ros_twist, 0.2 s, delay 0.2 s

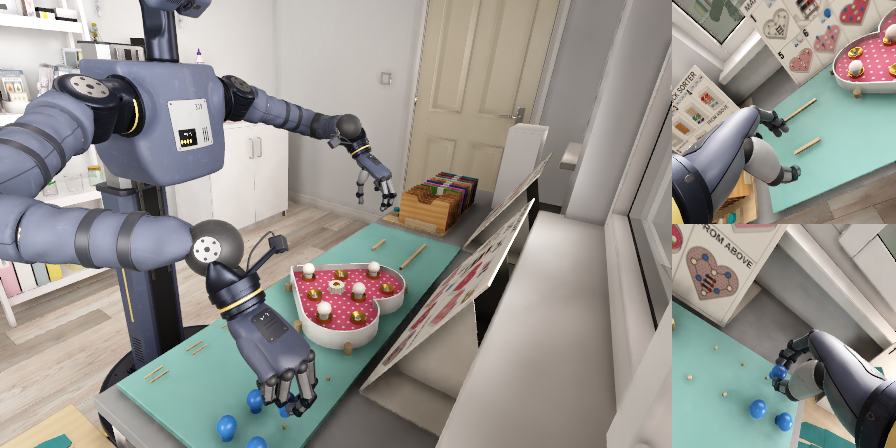R 613 -390 76, 0 0 -100, 99 -17 0, 18, tips 15 31 125, 24 63 126, 7 63 125, -9 40 61, -21 39 55. L 521 245 142, 0 0 -100, -99 16 0, 56, tips 15 -11 124, 24 -82 126, 6 -82 125, -10 -40 66, -22 -39 59. Base. Camera 804 -716 489, -35 85 -39, 92 40 6

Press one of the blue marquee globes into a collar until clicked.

right_twist: {linear: {x: 0.022, y: 0.214, z: 0.030}, angular: {x: 0.00, y: 0.00, z: 0.00}}
right_gripper: {position: 0.003}
right_thumb: {thumb_x: 0.000, thumb_y: 0.000, thumb_z: 0.000}
right_index: {index_x: -0.002, index_y: -0.009, index_z: -0.002}
right_middle: {middle_x: 0.000, middle_y: 0.000, middle_z: 0.000}
right_ring: {ring_x: -0.005, ring_y: -0.001, ring_z: -0.007}
right_little: {little_x: -0.002, little_y: 0.005, little_z: -0.002}
left_twist: {linear: {x: 0.000, y: 0.000, z: 0.000}, angular: {x: 0.00, y: 0.00, z: 0.00}}
left_gripper: {position: 0.056}
left_thumb: {thumb_x: 0.000, thumb_y: 0.000, thumb_z: 0.000}
left_index: {index_x: 0.000, index_y: 0.000, index_z: 0.000}
left_middle: {middle_x: 0.000, middle_y: 0.000, middle_z: 0.000}
left_ring: {ring_x: 0.000, ring_y: 0.000, ring_z: 0.000}
left_little: {little_x: 0.000, little_y: 0.000, little_z: 0.000}
cmd_vel: {linear: {x: 0.000, y: 0.000}, angular: {z: 0.00}}
